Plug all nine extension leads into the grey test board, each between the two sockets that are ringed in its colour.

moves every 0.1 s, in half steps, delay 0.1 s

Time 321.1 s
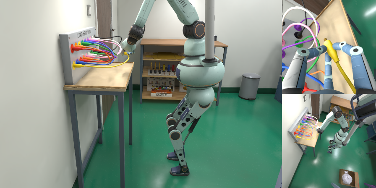C522 R472571626465562570535578449016t500485645i521507645m489503645e536459606

R470450441508450499500t501516491i470485479m527492481
R462458444508450499500i469484478m528492480
R457464446507450497500t501517490i468484477m529491479
R453472452508450499500i467484476m530491479
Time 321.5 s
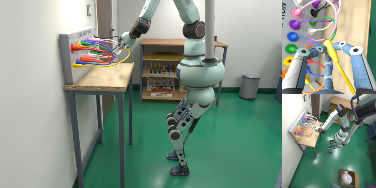C522 R465560612441559556552580470015t500486645i521507645m490503645e545453607

R446478457506450500500
R440486464506450498500i468484477
R433494473506450500500
R425502485508450499500
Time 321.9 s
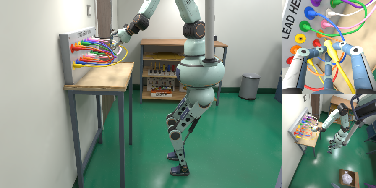C522 R454555603427557537560580493015t500486644i521507645m490503644e547451610

R417508493507450497500
R405508495506456498500
R403502494504470498500t501516491m529493479
R410496491502484499500
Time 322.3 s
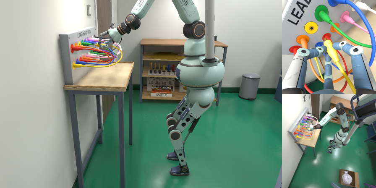C522 R434555599419558509558578523015t500486644i521506645m490503644e540454614

R431492489
R462494492
Rt501516492i467486476m529493480
hold
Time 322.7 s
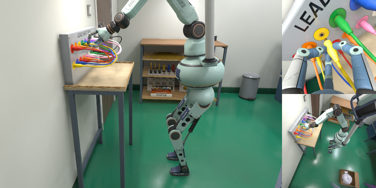C522 R420555597419558504557578528015t500486644i521506645m490503644e533459614

hold
R486502497t501515492i466485476
R476504495t501514492
R478504494t501514492
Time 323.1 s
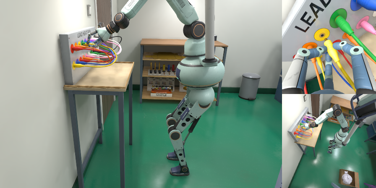C522 R419554596418558504556578527015t500487645i522506645m491504644e532460614

R486502497t501514492
R489500500t501514492i465486475
R491500499t501514492
R490502497t502514492
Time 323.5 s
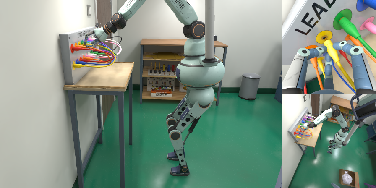C522 R415555596418558504556578527015t500487645i522506645m491504644e530462613

R490506497t502513493
R489504500t502513493m528493480
R488500503t502513493
R484502502t502513493
